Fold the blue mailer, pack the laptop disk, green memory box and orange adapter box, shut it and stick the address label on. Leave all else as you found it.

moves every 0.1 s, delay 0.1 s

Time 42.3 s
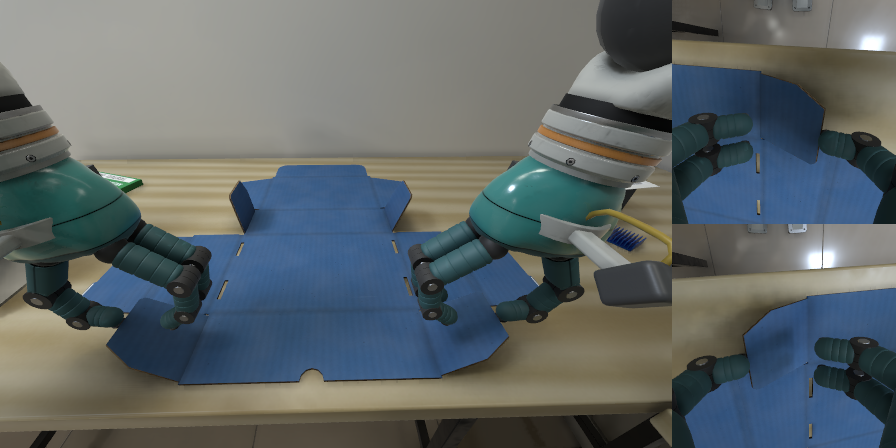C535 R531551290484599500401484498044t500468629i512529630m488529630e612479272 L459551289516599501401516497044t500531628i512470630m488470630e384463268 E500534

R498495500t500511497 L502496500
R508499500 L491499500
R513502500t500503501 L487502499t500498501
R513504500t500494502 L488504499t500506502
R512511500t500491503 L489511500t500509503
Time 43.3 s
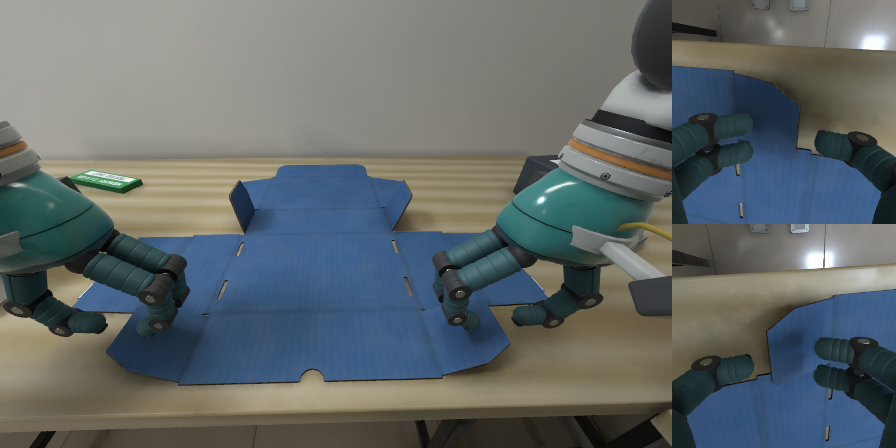C535 R537554290482598499402482498043t500469629i512529630m488529630e617479267 L452554289517598500402517498044t500531629i512470630m488470630e380464263 E500534

R500501500 L500501500
R499506501 L501506500
R499511501 L503511500
R499513500 L503513501
R498511500 L504511501
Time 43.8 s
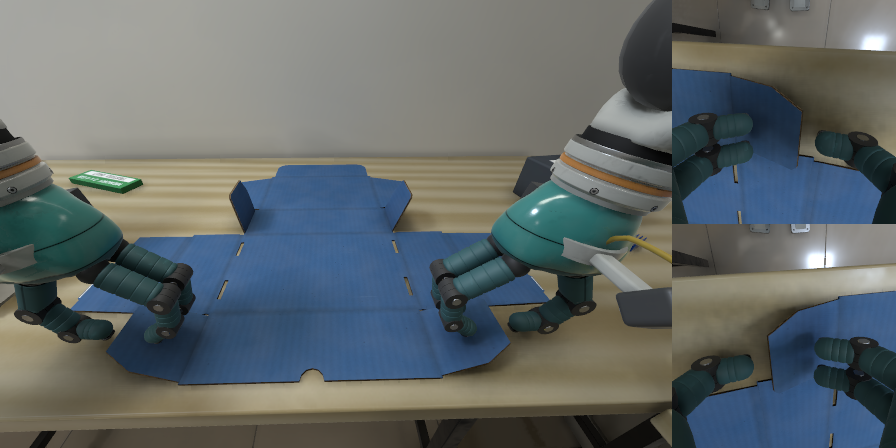C535 R537557291482598499402482498043t500469629i512529630m488529630e616481268 L453558289517598500402517498044t500531629i512470630m488470630e380465264 E500534

R490506500 L511506500e509504509
R483501500 L517501500e512502512
R484498500 L515498501
R489496500 L511496500
R491490500500499500500 L509490500
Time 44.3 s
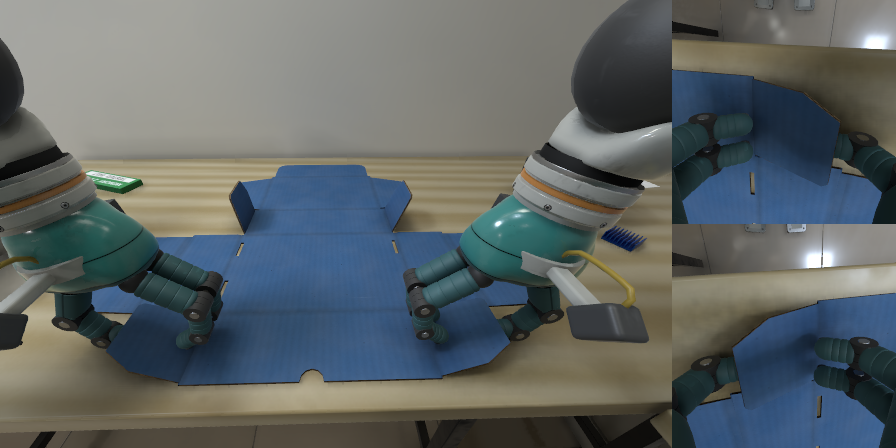C535 R531559290482598499402482498043t500469629i512529630m488529630e612484271 L459559289517598500402517498044t500531629i512470630m488470630e385468269 E500534

R491486499 L509486500
R488484498501497501500 L512485499501503499500
R485486498501493501500 L515486498501507499500
R485489497502488502500 L515489497502511498500t500499500
R486493496503485503500 L515493496503515497500
